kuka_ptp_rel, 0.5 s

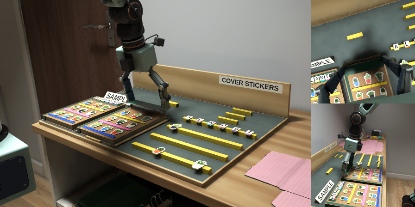R joints -30 41 -16 102 17 27 -1, 564 163 51, 21 3 -98, 10 -99 -1, 127. Torso joints 345. Camera -84 -603 400, 63 71 -33, 73 -68 -6

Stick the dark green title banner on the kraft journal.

PTP_REL {A1 -0.18, A2 -0.63, A3 0.10, A4 1.44, A5 0.01, A6 -0.86, A7 -0.02}
GRIP(125.0)
